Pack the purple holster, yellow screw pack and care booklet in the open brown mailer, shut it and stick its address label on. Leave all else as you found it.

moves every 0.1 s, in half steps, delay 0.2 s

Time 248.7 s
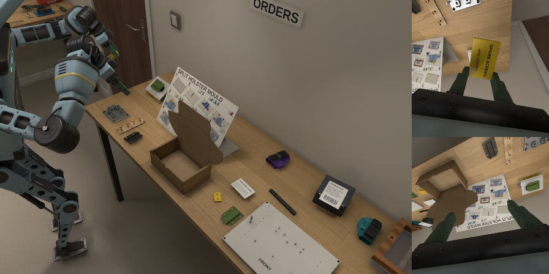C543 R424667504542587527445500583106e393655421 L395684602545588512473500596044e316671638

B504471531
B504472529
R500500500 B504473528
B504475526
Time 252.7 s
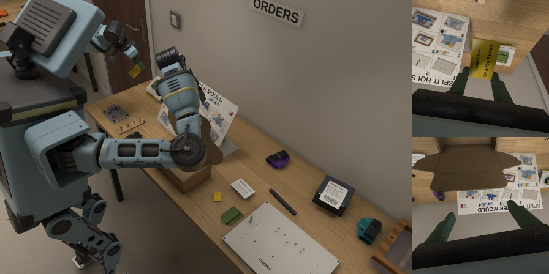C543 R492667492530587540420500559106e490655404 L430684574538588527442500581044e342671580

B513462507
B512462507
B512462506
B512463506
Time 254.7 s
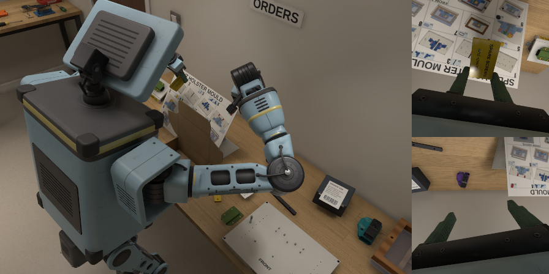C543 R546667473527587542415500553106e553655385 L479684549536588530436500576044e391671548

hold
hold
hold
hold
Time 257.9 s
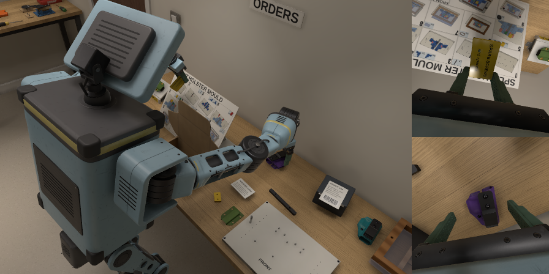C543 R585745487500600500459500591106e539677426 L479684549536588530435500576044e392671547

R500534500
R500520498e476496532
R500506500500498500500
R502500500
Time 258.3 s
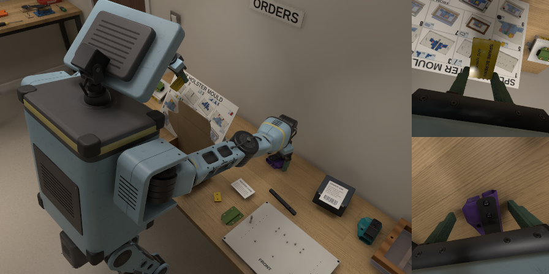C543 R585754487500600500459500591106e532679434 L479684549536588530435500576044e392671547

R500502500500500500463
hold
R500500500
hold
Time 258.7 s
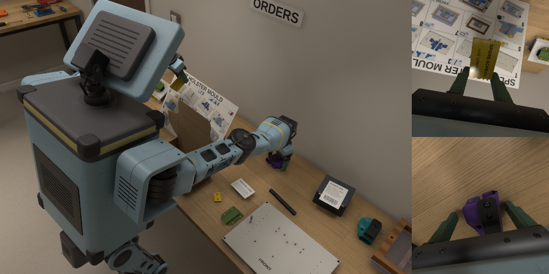C543 R585754487500600500458500591089e531679436 L479684549536588530435500576044e392671547

hold
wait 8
R500490502e511500488
R500474502e532500465
R502448500e545492447
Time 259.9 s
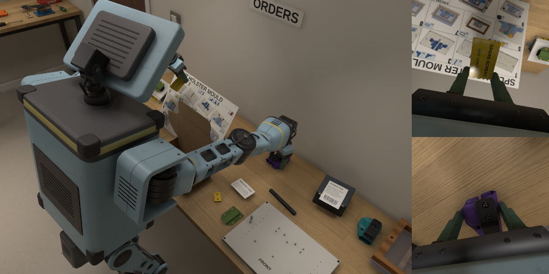C543 R585754487500600500458500591073e531679436 L479684549536588530435500576044e392671547

R500426498
R498414498
R498414498
R500430500
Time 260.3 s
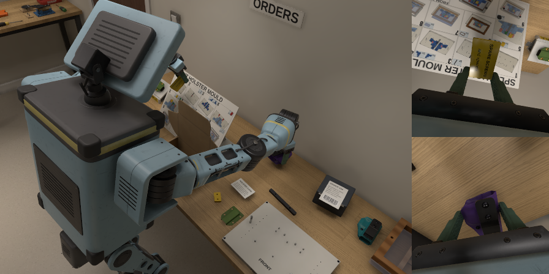C543 R585744488501600500458500591073e539677427 L479684549536588530435500576044e392671547

R500450500
R500472500
hold
hold
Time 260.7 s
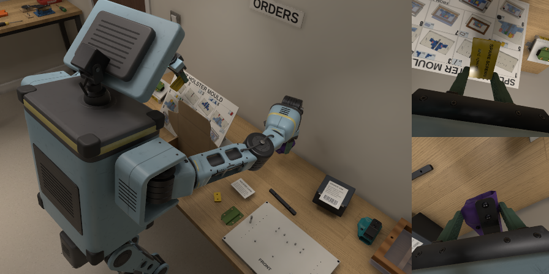C543 R585728488500600500458500591073e542671423 L479684549536588530435500576044e392671547

hold
hold
B498500499
B489502496
B475504490
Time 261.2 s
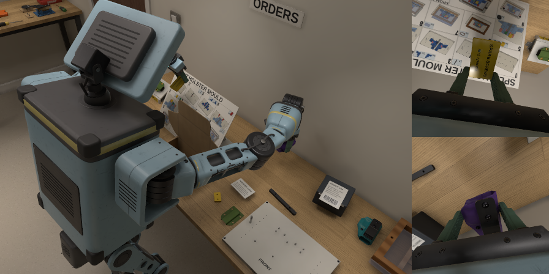C543 R585727488500600500458500591073e542670423 L479684549536588530435500576044e392671547

R493494495 B461505484
B451507480
B445508478
B444508477
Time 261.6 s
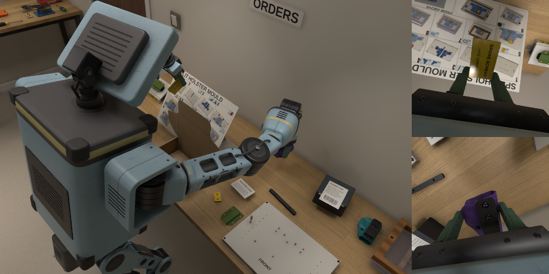C543 R580728477500600500461500592073e535670413 L476685542537589529438500578044e388671542

B449508479
B459506483
B471504488
B486502494
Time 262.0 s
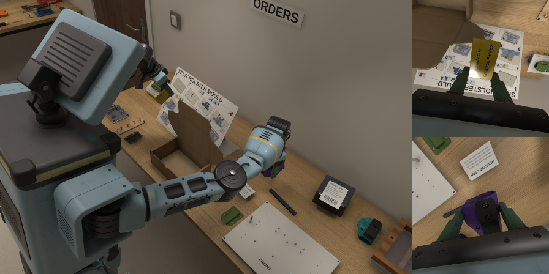C543 R564727450500600500467500594073e515671390 L464684521539588527443500582044e377671528

hold
hold
hold
hold
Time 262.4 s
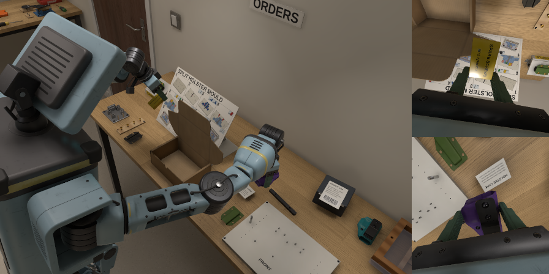C543 R557726441501600500469500595073e508670382 L459684515540588526445500584044e374671524

hold
hold
hold
hold
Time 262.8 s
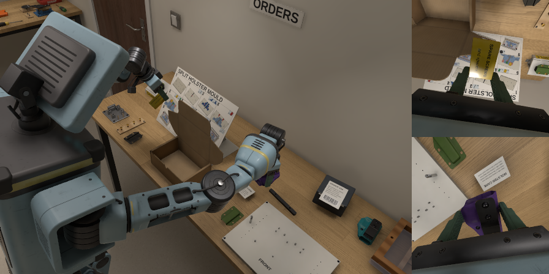C543 R558727442500600500469500595073e509670383 L460684516539588526445500583044e374671524

hold
R479492493500498500500
R456486488500494500500
R437484480500492500500
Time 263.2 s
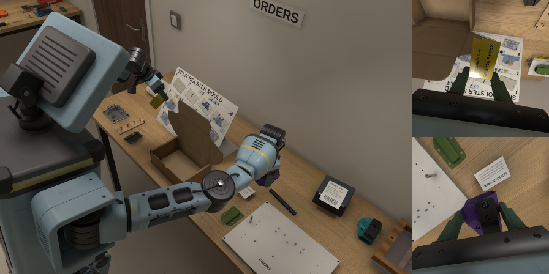C543 R558727442500600500469500595073e509670383 L460684516539588526445500583044e374671524

R422478476500490502500
R411474472500490502500
R401472471500488502500
R395472470498488502500e507500447
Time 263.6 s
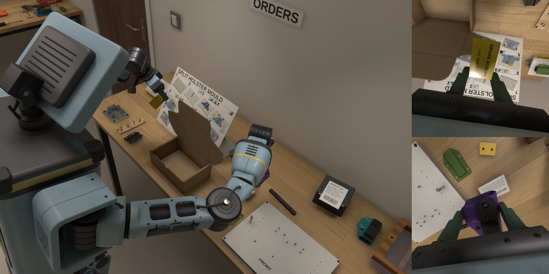C543 R548724439501600500465500594073e513674368 L461684516539588526445500584044e374671524

R393472472498488502500e504496457
R393476482500486502500e501500476
R391482501500484502500e500502500
R394494522498484502500e502490528
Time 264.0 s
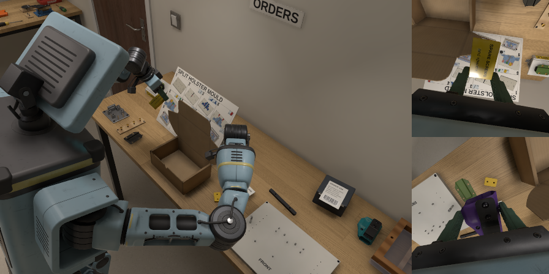C543 R524717432501600500456500590073e514675356 L460684516539588526445500583044e374671524

R402506548498484500500e497492555
R414514568500486500500e488504576
R428524580500486502500e480514588
R437532587500486502500e472516593
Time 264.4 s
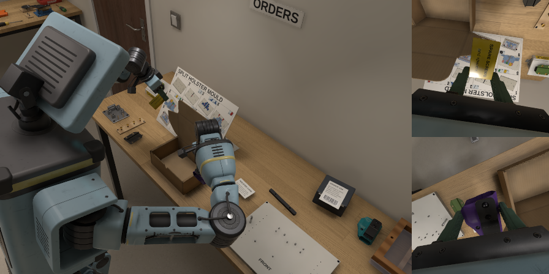C543 R501715436501600500445501584073e514674361 L460684516539588526445500583044e374671524

R440532591502488500500e466514591
R449542584502490500500
R465560569502490500500
R484578549
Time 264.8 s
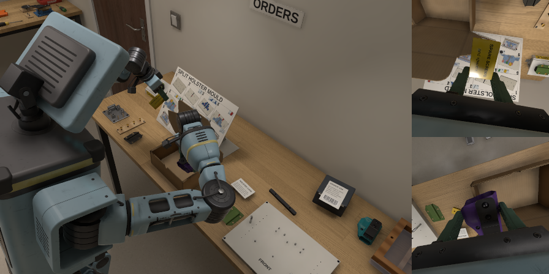C543 R486721455500600500437500578073e508677381 L461684516539588526445500583044e374671524

R504588528
R512588513
R509578505500498500500
R504562501
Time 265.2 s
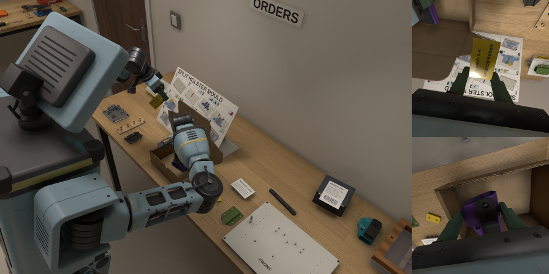C543 R481737466500600500434500575073e501684391 L460684516539588526445500583044e374671524

R500544500
R500526500
R500512500
R500504498500502500510
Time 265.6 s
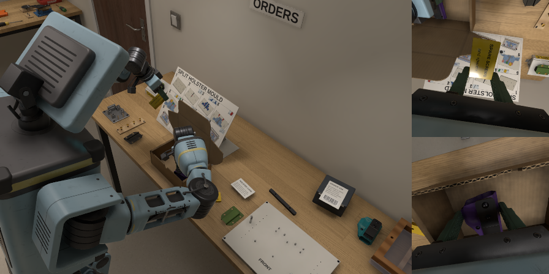C543 R482752467500600500433500574073e498690391 L460684516539588526445500583044e374671524

R500504498500500500508
hold
hold
hold
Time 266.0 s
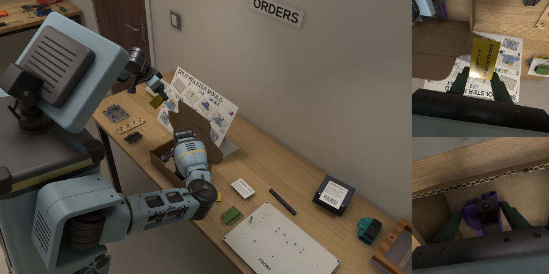C543 R482753467500600500434500575082e498691391 L460684516539588526445500583044e374671524

hold
R500478500 L484502484497498505500
R500452500 L467508464493496509500e493490505
R500430500 L468530444488494516500e497476505
R497418496 L480554430483492523500e514470500
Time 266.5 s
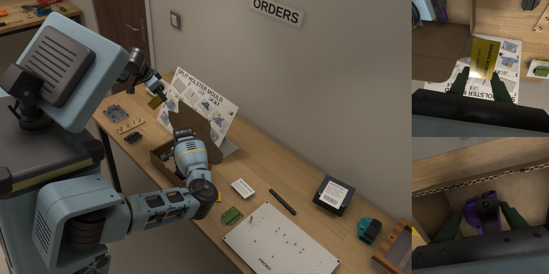C543 R482750467500600500433500575081e498691391 L458685513537590525444501583044e374671524

R501404492 L507572432481492525500e537484489
R507404481498496500509 L531586443483494523500e556514478
R529416462500488500500 L544588450485494520500e564532469
R550438441500482500500 L546590451485492520500
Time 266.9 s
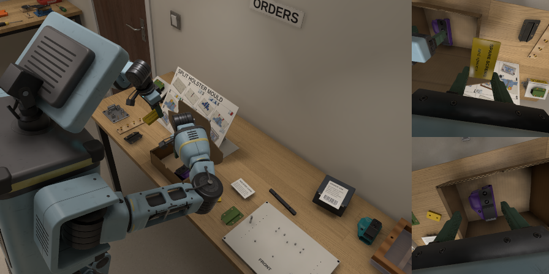C543 R482731466500600500433500574082e502683391 L456698500521597515439501579044e377667524

R565450431498476500500 L546584451486492518500
R571460430498470500500 L542588454486494516500
R581476441498460500500 L532592467489496512500
R591492453500448500500e518478443 L524594481493498507500
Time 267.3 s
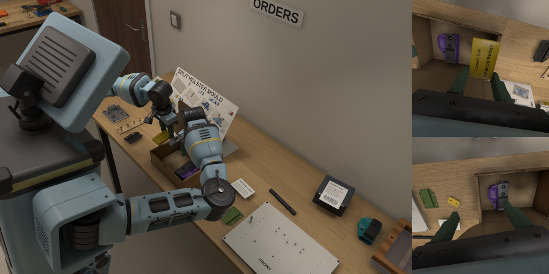C543 R494717453500600500422500563090e509676380 L467717489505600504435500576044e391675516

R597514475500436500500e513470462 L513592492
R600530492498426500500e506478487 L506590501500500500500
R596540505498422500500e499496510 L503580504
R591546514500424498500e495506523 L500566502
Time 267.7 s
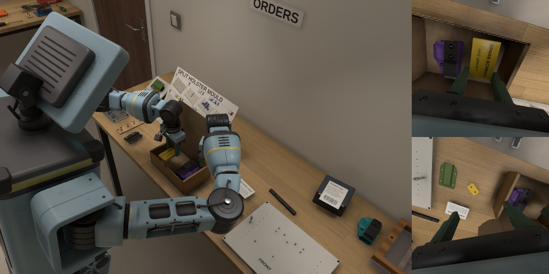C543 R515717444500600500403500525090e513670367 L471738485500600500434500575044e397684508

R587546516502426498500 L500546500
R585546517500428498500 L500534500
R573538514500438498500 L500520500
R554530513500452498500 L500508500500500500510
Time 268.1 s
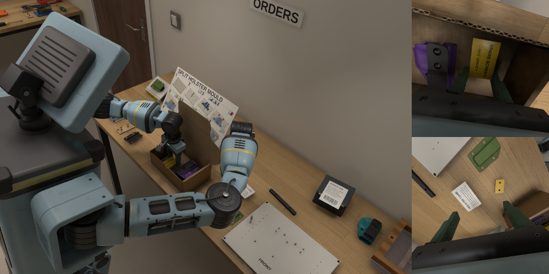C543 R532726447499600500403499475090e513671372 L471751485500600500434500575044e397691506

R531518508500470498500 L500502500
L500502500
hold
hold
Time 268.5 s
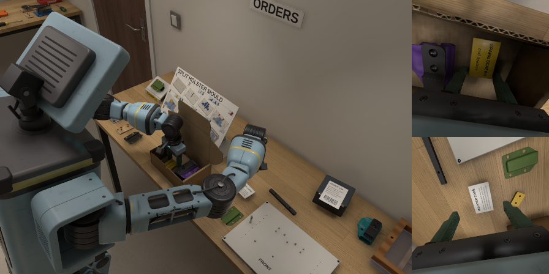C543 R545733449500600500419500442090e510672380 L471753486500600500434500575054e397692505

hold
hold
R496518503 L500478500
R494536503 L500452500
R492554503 L498430500e502464516
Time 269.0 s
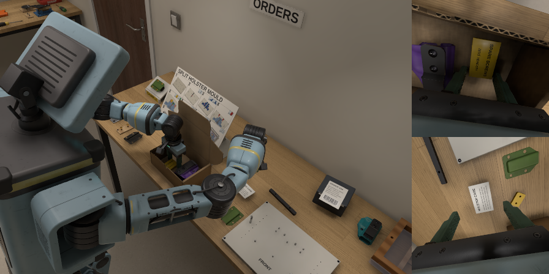C543 R545733449500600500419500441090e510672380 L471754485500600500434500575054e397692505

R492564503 L496416499
R496564501 L488406498
R500556500 L476406503
R500542502 L457422528
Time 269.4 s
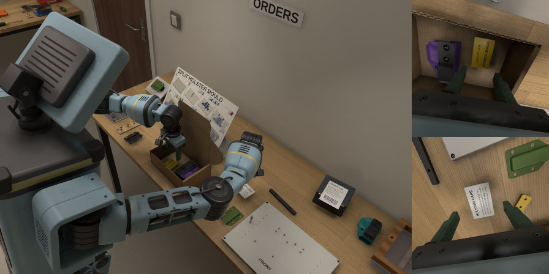C543 R543744449500600500419500441090e508677382 L471739485501600500434500575054e397685508

R500530500500500500465 L437448557
R500516500 L427468570e424480549
R498506502 L425476575
R500502500 L425478575
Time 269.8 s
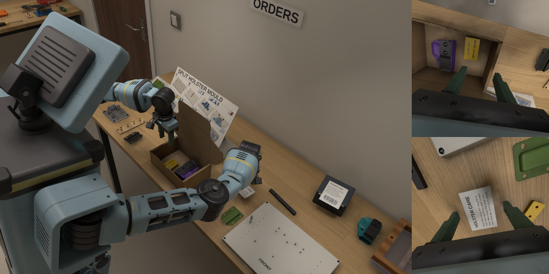C543 R543753449500600500419500442090e505682384 L464723489501600500434500575054e389679516

L425480573
L425480575
R500502498500500500497 L429480572
L445482556
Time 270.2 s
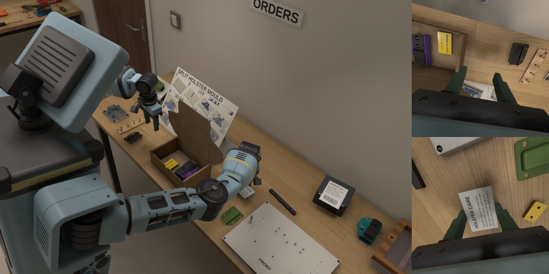C543 R543754450500600500419500441058e505682385 L445717508501600500434500575054e370676524

L461488538
L480494519
L495498507
hold
